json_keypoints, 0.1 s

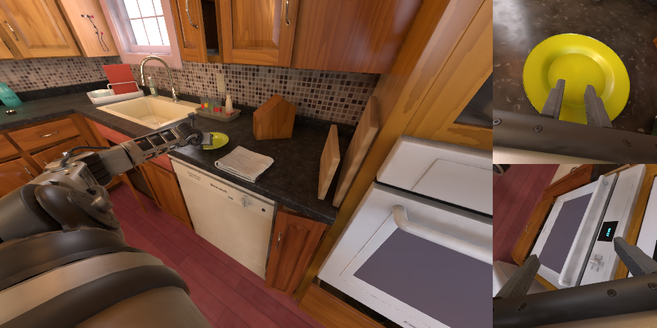R 341 -515 1230, 34 62 -71, 42 57 70, 110. L 523 634 946, 68 43 -59, 53 -85 0, 30. Head 39 36. Camera 108 55 1320, 63 51 -59, 63 -78 0
{"right": {"points": [300.8, -589.5, 1314.5, 314.5, -552.3, 1183.9, 368.5, -477.5, 1275.6]}, "left": {"points": [440.8, 583.1, 1016.7, 536.1, 613.2, 945.8, 509.8, 655.4, 945.8]}, "head": [0.682, 0.633]}

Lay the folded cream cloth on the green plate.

{"right": {"points": [300.9, -589.6, 1314.7, 314.6, -552.4, 1184.1, 368.6, -477.7, 1275.8]}, "left": {"points": [434.2, 573.7, 1041.3, 532.2, 599.0, 971.7, 506.5, 644.3, 971.5]}, "head": [0.680, 0.632]}
